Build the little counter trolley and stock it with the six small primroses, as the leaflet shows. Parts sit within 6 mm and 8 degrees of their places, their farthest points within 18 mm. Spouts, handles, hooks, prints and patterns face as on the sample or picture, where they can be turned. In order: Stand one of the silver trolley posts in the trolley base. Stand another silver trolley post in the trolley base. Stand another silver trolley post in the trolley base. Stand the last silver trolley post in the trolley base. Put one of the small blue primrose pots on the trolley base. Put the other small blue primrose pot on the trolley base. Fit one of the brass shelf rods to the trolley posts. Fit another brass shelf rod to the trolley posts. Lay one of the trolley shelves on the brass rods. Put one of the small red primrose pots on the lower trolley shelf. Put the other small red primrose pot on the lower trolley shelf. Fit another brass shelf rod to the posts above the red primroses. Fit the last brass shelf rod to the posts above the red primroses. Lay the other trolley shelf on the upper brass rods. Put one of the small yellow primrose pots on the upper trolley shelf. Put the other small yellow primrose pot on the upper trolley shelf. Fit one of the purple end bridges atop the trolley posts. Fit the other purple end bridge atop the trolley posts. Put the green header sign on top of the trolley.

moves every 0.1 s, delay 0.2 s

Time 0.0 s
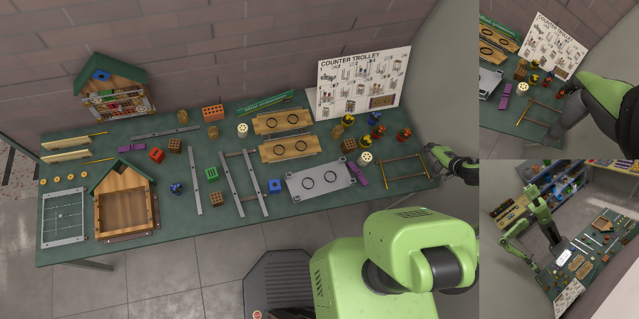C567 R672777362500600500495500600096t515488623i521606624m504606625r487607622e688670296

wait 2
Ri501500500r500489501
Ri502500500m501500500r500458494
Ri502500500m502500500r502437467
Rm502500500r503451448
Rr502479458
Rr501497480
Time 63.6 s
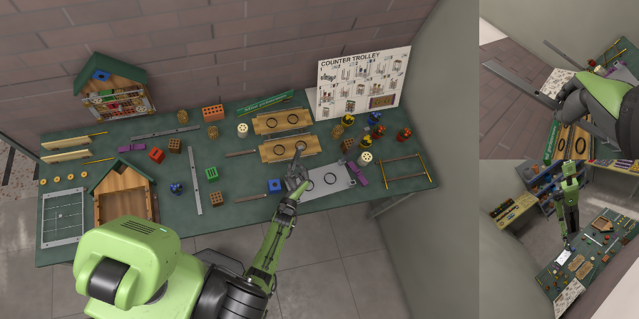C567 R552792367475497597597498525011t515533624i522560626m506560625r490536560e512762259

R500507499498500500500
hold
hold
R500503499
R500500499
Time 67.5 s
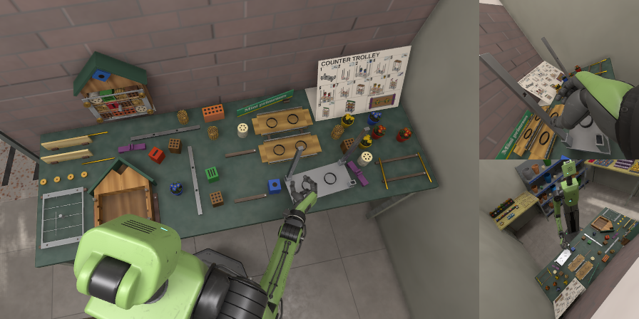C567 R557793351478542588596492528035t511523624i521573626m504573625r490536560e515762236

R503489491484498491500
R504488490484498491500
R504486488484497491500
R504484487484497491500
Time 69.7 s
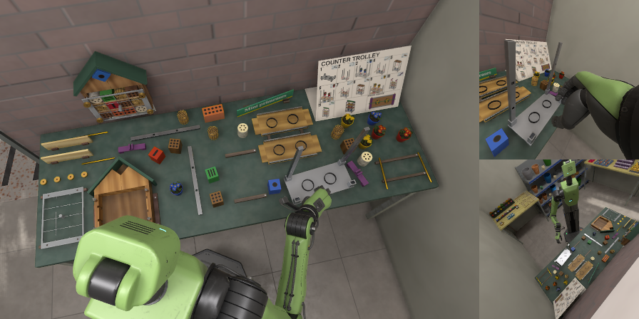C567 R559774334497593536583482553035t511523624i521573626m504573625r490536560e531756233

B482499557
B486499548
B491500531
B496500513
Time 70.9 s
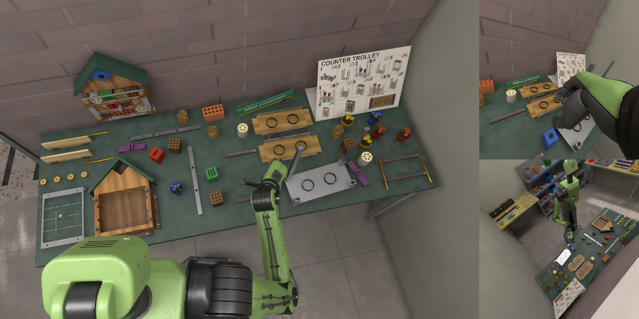C567 R521774360485593533560482578035t511523624i521573626m504573625r490536560e528757258

B519501574
B520501578
B521501581
B521502582
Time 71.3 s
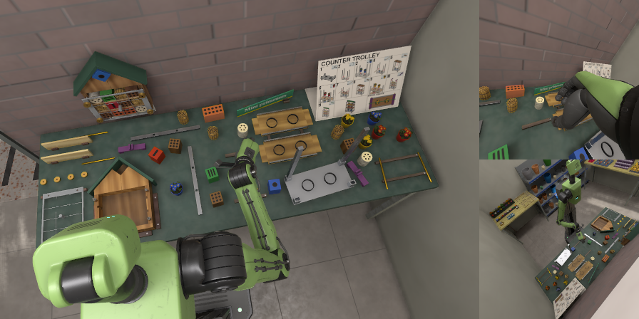C567 R493774380479593529542482589035t511523624i521573626m504573625r490536560e521757282

B521502582
B520502578
B519501573
B518501569
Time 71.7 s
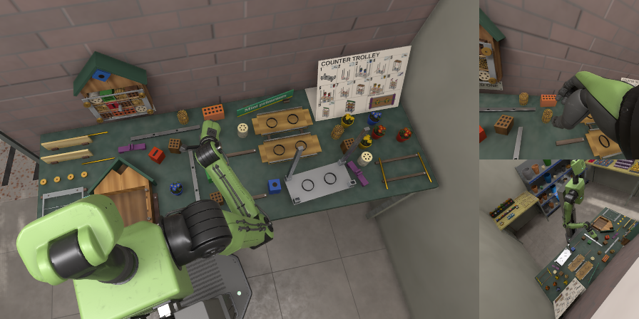C567 R456774395472593523520482596035t511523624i521573626m504573625r490536560e507757306

B517501564
B515501557
R500500499 B512501547
B510501538
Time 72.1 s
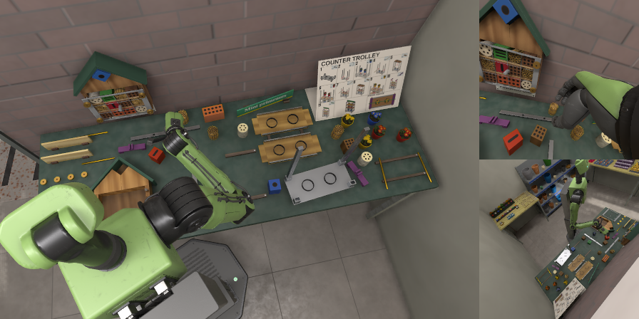C567 R424774400468593517500482598035t511523624i521573626m504573625r490536560e493757323

B507501528
R501499499 B504500517
R502500500
hold
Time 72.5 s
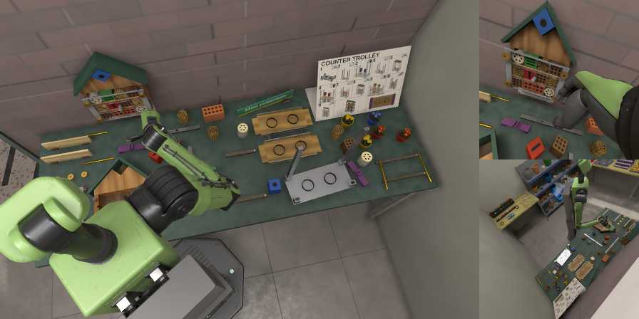C567 R408774400467593514490482598035t511523624i521573626m504573625r490536560e486757329

hold
hold
hold
hold
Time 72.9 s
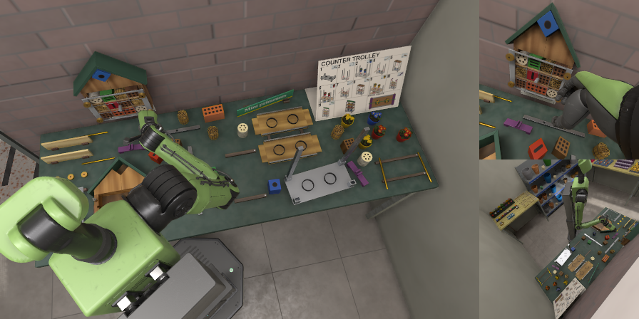C567 R407774400467593514489482598035t511523624i521573626m504573625r490536560e485756330

R500502500
R500506500e500506500
R500513500e500514500
R500520500e500520500
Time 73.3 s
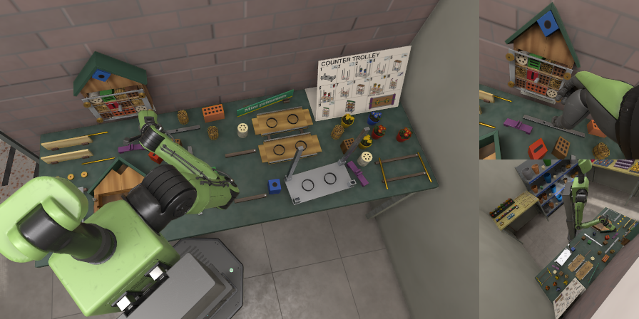C567 R407775400467593514489482598035t511523624i521573626m504573625r490536560e485757329

R499525500e500522499
R500526499e500523498
R500524499e500522499
R500523500e500522499
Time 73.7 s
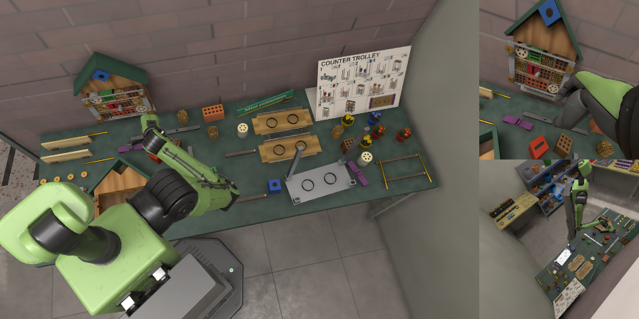C567 R407784400467593513489482598035t511523624i521573626m504573625r490536560e485766329

R499522500e500522500
R499522500e500522500
R500522499e500522500
R500523499e500522500
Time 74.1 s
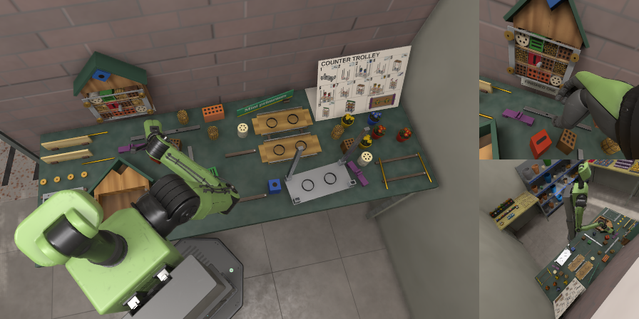C567 R407794400466593514489482598035t511523624i521573626m504573625r490536560e485776329

R500523500e500522500
R499521500e499522500
R499516500e499521502
R500510499e499515502
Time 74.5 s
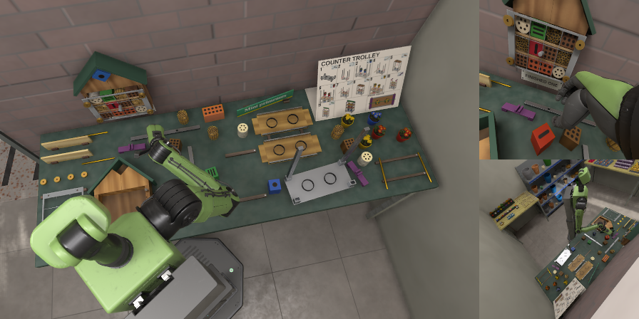C567 R407804400466593513489482598035t511523624i521573626m504573625r490536560e485786329

hold
R500500500
hold
hold
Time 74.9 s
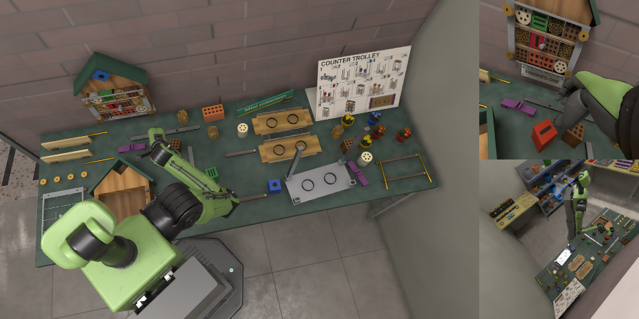C567 R407807400467593514489482598035t511523624i521573626m504573625r490536560e485790330

R501502503500500498500t504501501i502497500m502498501r500503504
R503504506500500496500t504503500i502497499m502499500r500504506
R505510515501499492500t504516497i501491498m501493498r500504503
R508518525501498488500t501504499i500498499m500497499r500501502
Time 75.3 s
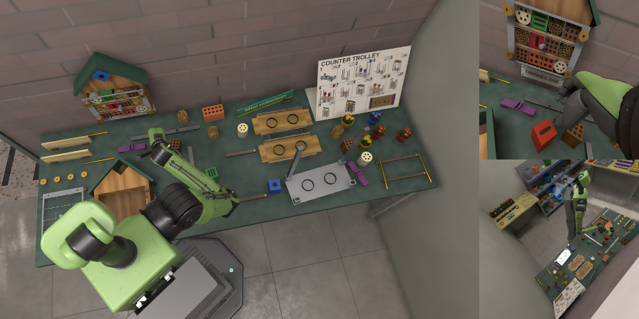C567 R407807400468594514489482598034t512523624i522572626m505573625r490537561e485790330

R508525532500498486500t501511497i500495499m500494498r500500499
R508528534498498486500t500492502i501503501m500501501r500500501
R505527530497499487500
R503523523496500490500i500504501
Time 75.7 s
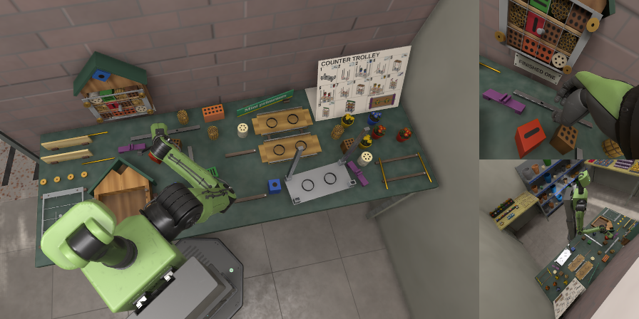C567 R411815410482598513484484597019t515532623i523566624m506567624r490540565e481789335

R501515515496500494500
R500509508497500496500
R500504503
hold
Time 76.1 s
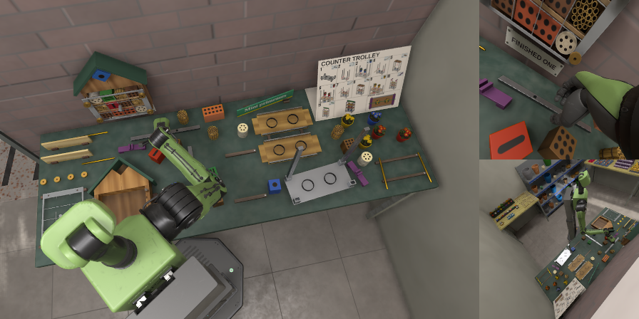C567 R413825420497600507481493598029t515525625i523569625m506569625r490540566e472788342

hold
hold
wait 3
R500504503
R500509507
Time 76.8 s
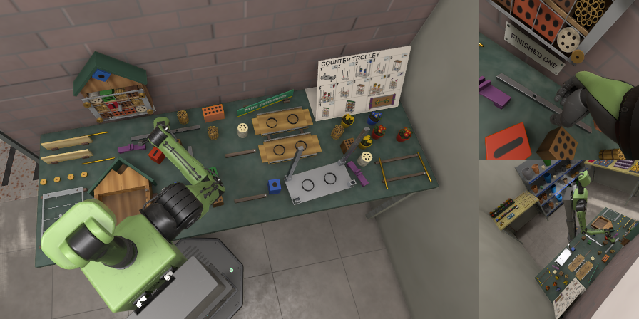C567 R413826420498600506481494598029t515525625i523569625m506569625r490540566e472788342

R499516513
R498521517500500501500
R498521517
R499519513
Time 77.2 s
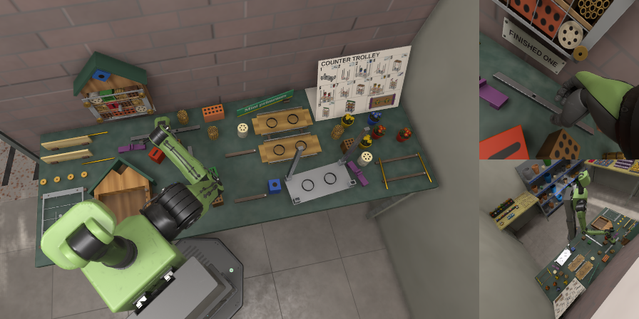C567 R413830423498600506481494598029t515525625i523569625m506569625r490540566e470788343

R500516509
R500514505
R500511503500500501500
R500509501
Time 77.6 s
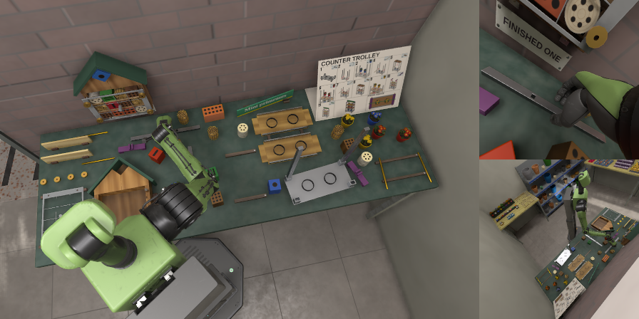C567 R412839429497600506481494598029t515525625i523569625m506569625r490540566e465787345

R500506500
hold
R502506501
hold
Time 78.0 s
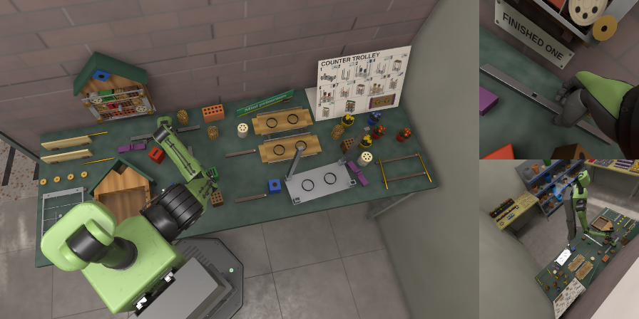C567 R412840430496600506481494598029t513525624i523569625m506569625r490540566e464787346

Rt503505500i500496500m500496500
R503504501t502506500
R503502501i500495500m500496500
Rt502506500i500495500m500496500
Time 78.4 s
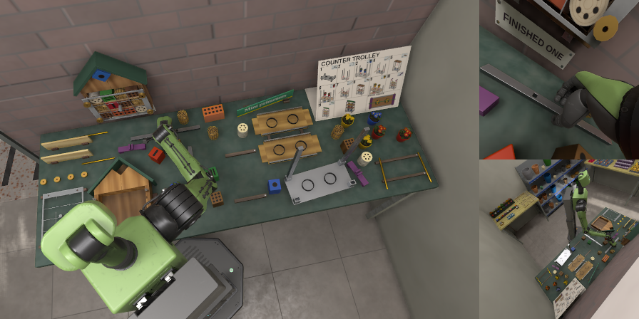C567 R412840429497600505481494598025t513526624i523566625m506566625r490540566e464787346

Rt502506500i500495500m500496500
Ri500495500m501496500
Rt501506500i500495500m501496500
Rt501503499i500499500m501500500
